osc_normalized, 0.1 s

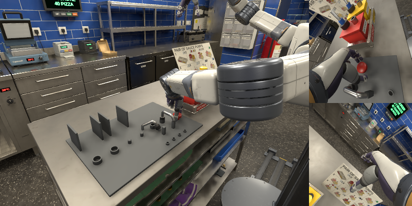R 623 -125 445, 0 0 -100, 100 0 0, 96, tips 15 -12 123, 21 106 124, 4 106 125, -13 107 122, -28 104 102. L 477 242 32, 0 0 -100, -32 95 0, 53, tips 15 -13 124, 24 -81 125, 6 -81 125, -10 -41 66, -21 -39 59. Base. Camera 199 843 421, 50 -74 -45, -83 -56 0

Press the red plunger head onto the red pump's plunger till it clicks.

[0.000, 0.000, 0.000, 0.000, 0.000, 0.000, -1.00, 0.000, 0.000, 0.000, 0.000, 0.000, 0.000, 0.000, 0.000, 0.000, 0.000, 0.000, 0.000, 0.000, 0.000, 0.000, 0.000, 0.000, 0.000, 0.000, 0.000, 0.000, 0.18, 0.000, -0.038, 0.000, 0.000, 0.038, 0.000, 0.000, 0.038, 0.000, 0.000, 0.000, 0.000, 0.000, 0.000, 0.000, 0.000, 0.000, 0.000]
